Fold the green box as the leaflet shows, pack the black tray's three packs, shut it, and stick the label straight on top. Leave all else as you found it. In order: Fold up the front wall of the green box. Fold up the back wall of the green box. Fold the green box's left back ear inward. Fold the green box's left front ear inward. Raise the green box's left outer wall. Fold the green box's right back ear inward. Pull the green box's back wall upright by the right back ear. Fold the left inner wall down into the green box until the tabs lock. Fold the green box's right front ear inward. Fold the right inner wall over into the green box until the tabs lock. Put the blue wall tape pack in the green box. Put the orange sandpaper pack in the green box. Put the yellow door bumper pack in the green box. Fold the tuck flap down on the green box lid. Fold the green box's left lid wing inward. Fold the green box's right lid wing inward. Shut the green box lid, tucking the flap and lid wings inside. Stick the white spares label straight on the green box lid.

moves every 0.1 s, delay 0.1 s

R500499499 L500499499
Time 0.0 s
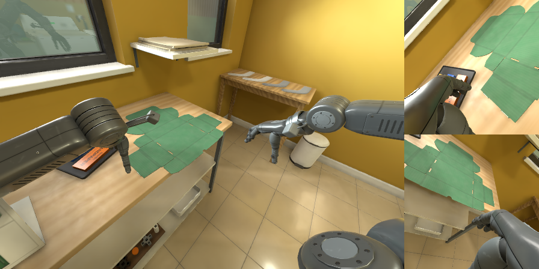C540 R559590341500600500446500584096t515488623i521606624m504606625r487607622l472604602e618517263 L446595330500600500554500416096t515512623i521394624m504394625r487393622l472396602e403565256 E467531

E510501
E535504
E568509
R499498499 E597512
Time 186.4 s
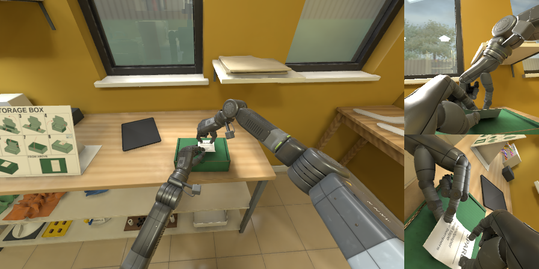C541 R506620378502597524400500508018t515523625i515569625m506543574r490540566l479539560e571581304 L501619359561540569518577439000t515459624i517447625m506456568r490458560l478460554e444640244 E500535

R501497482
R500504486
R500509491
R500510495
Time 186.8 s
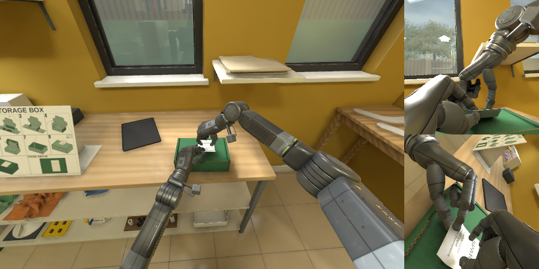C541 R506620372502597524400500508018t515523625i515569625m506543574r490540566l479539560e576582302 L501619360561540569518577439000t515459624i517447625m506456568r490458560l478460554e444640244 E500535

R500508497
R500506498 L500498499500500500500
Lt503495499
R500505499 Lt503494499i500504499
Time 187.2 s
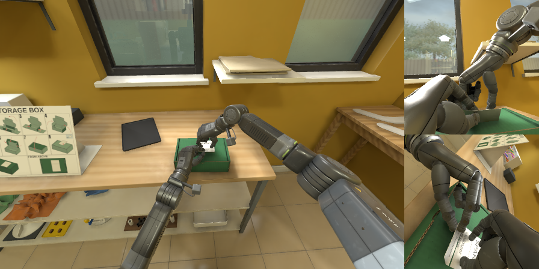C541 R506622372502597525400500508018t514523625i515569625m506543574r490540566l479539560e577584302 L501619360560541569518577439000t514461624i517448625m506456568r490458560l478460554e444640245 E500535

Rt501501499 L499497498t503493498i500505498m500500499
Lt503492498i500506498m500500498r500500499l501500499
Ri500501500 Lt503494498i501505498l500500499
R501508499t501501500i501502500 L499497499t501498500i501501500m500500501
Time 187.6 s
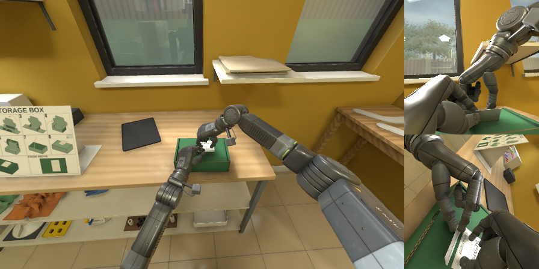C541 R505622372501597525400499508017t515523624i515569625m506543574r490540566l479539560e577584302 L501619360560541569518577439000t514460624i517448625m506456567r490459559l478460554e444640244 E500535

R501510499 L499496500t500501500i500499500r500500501l500500501
R501512499t501500500i501501500e500501499 L499496500t500502500i500498500r500500501l500500501
R500513499t501504500i501495500m500500499r500500499l500500499 L499497500t500501499i499497500
Rt501510498i501489498m500500497r500500497l500500497 L499498497t501501499i499496500
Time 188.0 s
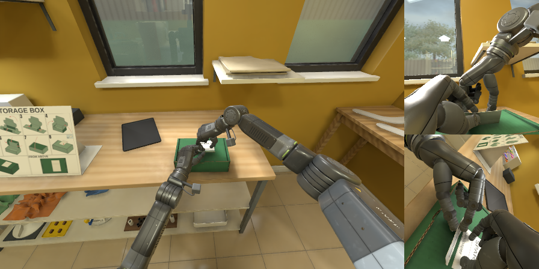C541 R505622372501597525400499509018t514523624i515569625m506543574r490540566l479539559e577584302 L501618361560540569518577439000t513464625i517447625m506456568r490459560l478460554e444640246 E500535

R501513499t502516497i502484496l501500497 L499498494t501503499i499493500m500500501r500500501l501500501
Rm500500497r500500497 L499498490t502505499i499492500m500500502r500500502l501501502
Rt502507499i502490498m500500497r500500497l501501498 L499497486t503503499m500501504l501501503
Rt501498501i500501501m500500497l501500498 L500496480t505500499r500500502l501501503
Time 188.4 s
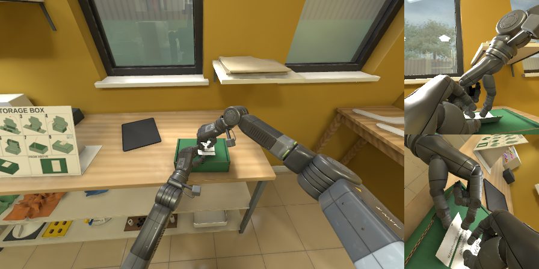C541 R505623372501597525400499509000t515537621i517556622m506543571r490540563l479539557e577584302 L501619358560541569518577439008t511471625i516440625m506456570r490459561l478460556e444640243 E500535

Rt499493503i499506503m500500497r500500497l500500498 L500497477t507499499m500500503r500500502
R501511501t497490504i499508503m500500497l500500498 L500496474t509498499m500500502r500500502l500500502
Rt496488504i498509503m500501498r500501498l500501499 L499498475t505498499r500500502
Rt496487504i498510503m500501500r499501500l500501500 L500501483t499498500m500500501
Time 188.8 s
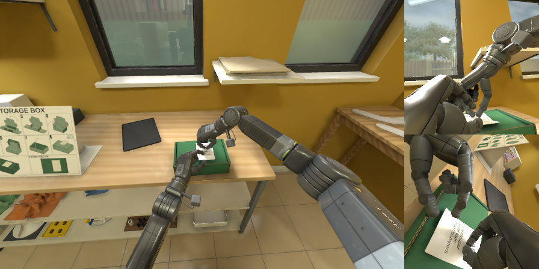C540 R505623372501597525400499508000t519540620i517555622m507544567r490540560l479540554e577584303 L501618350560540569518577439008t517470624i515438625m506457573r490459564l479461559e444641237 E500535

Rt496486504i498511503m500500502r499501502l500500502 L501501490
Rm500499503 Lt498499501r500501501
Rt497486504m500499503r500500503l500499502 L500501500
Rm500500503l500500502
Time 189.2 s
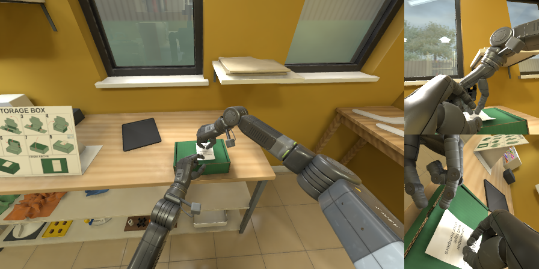C540 R505623372501597525400499508000t518539620i516557622m507543569r490541562l478540556e577584303 L501618345560540569518577439007t516469624i515437625m506457574r490460566l478461559e444642231 E500535

Rt497485504i499510503m500500503r500499502
Ri499510503l501500502
Rr500500502
hold
Rm500500501 L501501503
L501502503
hold
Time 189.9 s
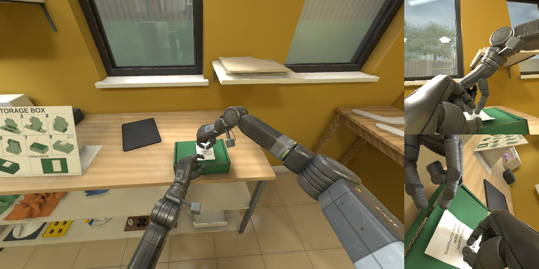C540 R505623372501597525400499508000t519539621i517557622m507543572r490541565l479540558e577584303 L501618346561540569518577439007t516469624i515437625m506457574r490460566l478461559e444642232 E500535

L500501502
Ri498511503
hold
R503511502 L498499500t500503500i500498500
R503503501t497485504i499511503m499500501l500500501 L487494492498500503500t500508500i500492500
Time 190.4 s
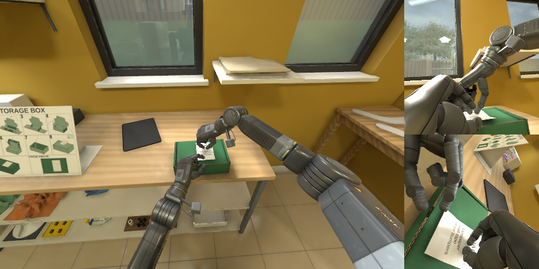C540 R505623372501597525400499508000t518539621i516557622m507543573r490541565l479540558e577584303 L501618346561540569518577439007t516469624i515437625m506457574r490460566l478461559e444642232 E500535

R503493499t497483504i499514503r500500501 L473489484496501507500t500514500i500487500
R502488493500498499500t498485502i499513502m500500501 L456487483493502512500t500517500i500483500e434492505
R499486485500496500500t499492501i499508501 L444488488490503517500t500518500i500482500
R498490477500495500500 L437488492489503519500t500518500i500482500
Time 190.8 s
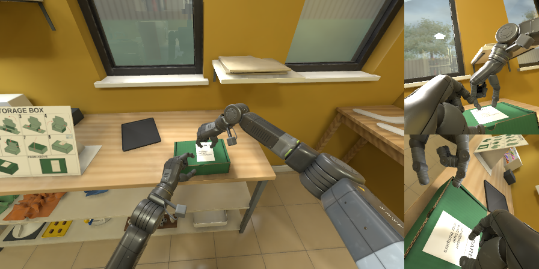C541 R505620369502597524400500507019t515523624i515571625m506543574r490541566l479540559e578583301 L488615340556552564508574433030t515484625i515422625m506457574r490460566l478461559e430641230 E500535

R498494474500495500500 L436488494488503520500t500519500i500482500
R499500476500496500500 L436490495488503521500t500517499i500484499
R500504481500497500500 L436490495488503522500t500514498i500487498
R501510487 L435490495487503522500i500492498
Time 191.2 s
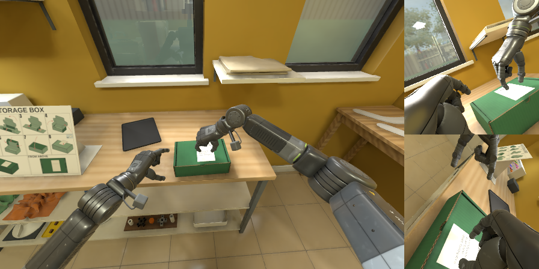C541 R505619359500597525400500500023t515520625i515573626m507543574r490541566l479540559e584584299 L459611337538578550482559422066t515508624i515398625m506457574r490460566l478461559e387617240 E500535

R501513491 L437490495487503521500
R501512494 L445491496489502518500t500502500
R501509495 L457493496492502514500
L474495497495502509500
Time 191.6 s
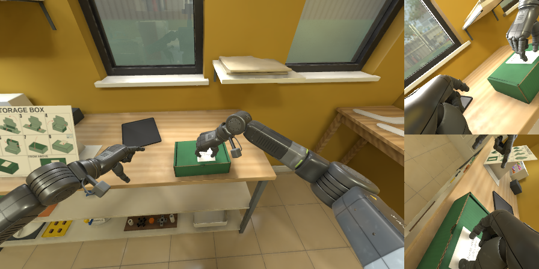C541 R505622357500597525400500500023t514520625i514573626m507543574r490541566l479540559e586587298 L436609336518591537467541415072t515512623i515394624m506457574r490460566l478461559e368588239 E500535

R502504497i501500500 L489497499497501505500
R502497498t503501500 L498500500
R505489498499501500500
R515481496500507503500
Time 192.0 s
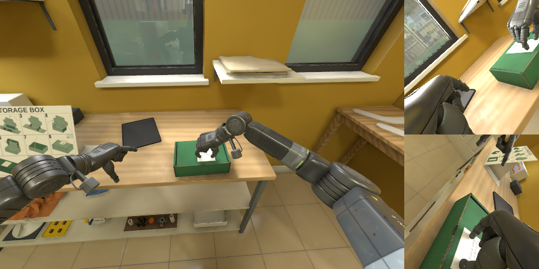C541 R506621356500597524400500500023t515520625i515573626m507543574r490541566l479540559e587586297 L433609335514593534465537414072t515512623i515394624m506457574r490460566l478461559e367584238 E500535

R528478491500514506500e534494485
R545482485500522509500
R558485481500528512500t499500500
R564488479500531514500
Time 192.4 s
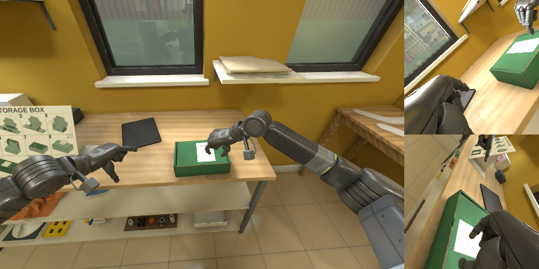C541 R521614352496597525404489527023t515520625i515573626m507543574r490541566l479540559e605586287 L433609335514593534465537414072t515512623i515394624m506457574r490460566l478461559e367584239 E500535

R565488479501533514500
R564489479500533514500
R564488479500533514500
R563489479500532514500
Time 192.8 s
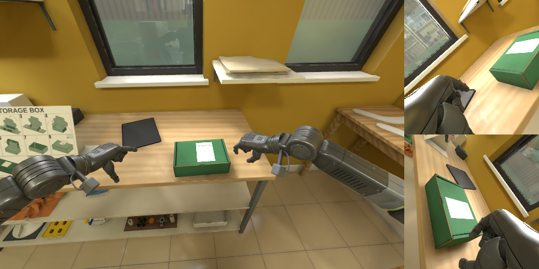C541 R546609344489595530430471566023t515520625i515573626m507543574r490541566l479540559e626584262 L433609335514593534465537414072t515512623i515394624m506457574r490460566l478461559e367584239 E500535

R559489480500531513500
R549491484499525511500
R535493489499518508500
R518497495500510504500
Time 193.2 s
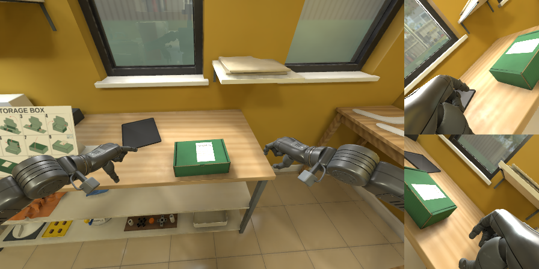C541 R566606337486593534462463585023t515520625i515573626m507543574r490541566l479540559e635573242 L433608335514593535465537414072t515512623i515394624m506457574r490460566l478461559e366584239 E500535

R506499499
hold
hold
R500500500
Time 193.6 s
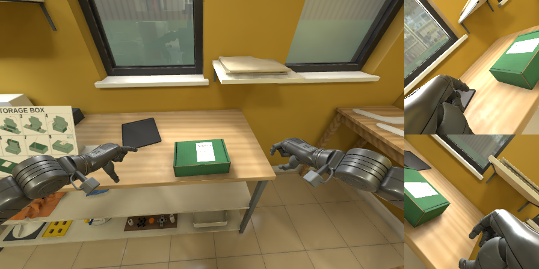C541 R568605337486593535466462586023t515520625i515573626m507543574r490541566l479540559e636572240 L433609335514593534465537414072t515512623i515394624m506457574r490460566l478461559e367584239 E500535

hold
hold
R500501500 L500499499
L500498498
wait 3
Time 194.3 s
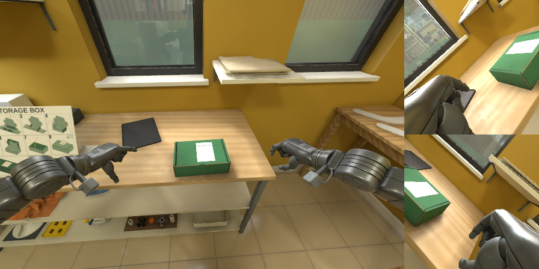C541 R568606337486593535465462586023t515520625i515573626m507543574r490541566l479540559e635572240 L433608335514593535465537414072t515512623i515394624m506457574r490460566l478461559e366584239 E500535

hold
hold
hold
hold
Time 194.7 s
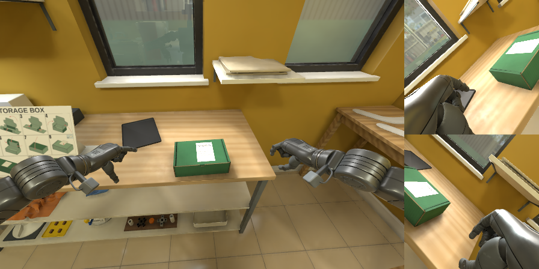C541 R568606337486593535465462586023t515520625i515573626m507543574r490541566l479540559e635572240 L433608335514593534465537414072t515512623i515394624m506457574r490460566l478461559e366584239 E500535

hold
hold
hold
hold
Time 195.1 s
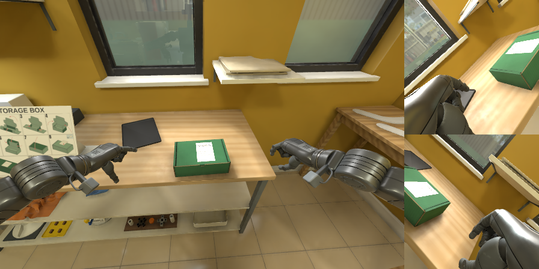C541 R568606337486593535465462586023t515520625i515573626m507543574r490541566l479540559e635572240 L433608335514593534465537414072t515512623i515394624m506457574r490460566l478461559e366584239 E500535

done
